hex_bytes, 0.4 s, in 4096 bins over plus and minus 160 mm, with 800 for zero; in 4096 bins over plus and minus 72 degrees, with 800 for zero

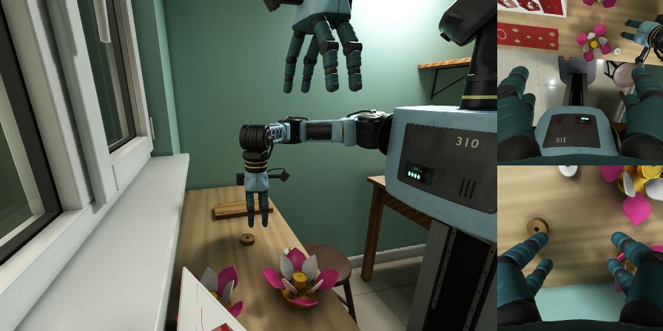R 14 327 584, 0 100 0, 6 0 -100, 70, tips 19 -43 131, 19 43 131, -19 43 131, -19 -43 131. L 110 -13 391, 0 100 0, -29 0 96, 112, tips 19 66 131, 19 -66 131, -19 -66 131, -19 66 131. Base. Camera 498, -1 30 95, 100 3 0

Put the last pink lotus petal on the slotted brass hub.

done
